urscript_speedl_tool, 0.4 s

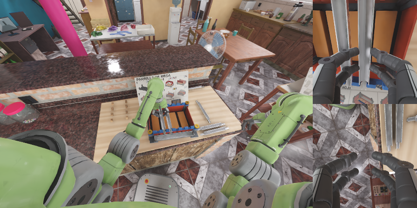R 521 557 243, 0 100 -1, -8 1 100, 26, tips 18 -21 146, 18 21 146, -18 21 146, -18 -21 146. L 30 594 395, 13 99 1, -98 13 -12, 18, tips 19 17 145, 18 -18 146, -18 -17 146, -18 17 146. Base. Camera 1670, 0 78 63, 100 0 0

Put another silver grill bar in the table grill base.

speedl(in_tool([0.000, 0.000, 0.000, 0.00, 0.00, 0.00]), a=5) # right
rq_move(201) # right
set_thumb([0.000, -0.007, 0.004]) # right
set_index([0.000, 0.016, 0.005]) # right
set_middle([0.000, 0.013, 0.005]) # right
set_ring([0.000, -0.016, 0.005]) # right
speedl(in_tool([0.000, 0.000, 0.000, 0.00, 0.00, 0.00]), a=5) # left
rq_move(206) # left
set_thumb([0.000, 0.025, 0.008]) # left
set_index([0.000, -0.037, 0.011]) # left
set_middle([0.000, -0.037, 0.011]) # left
set_ring([0.000, 0.037, 0.011]) # left
set_base([0.000, 0.000, 0.000])
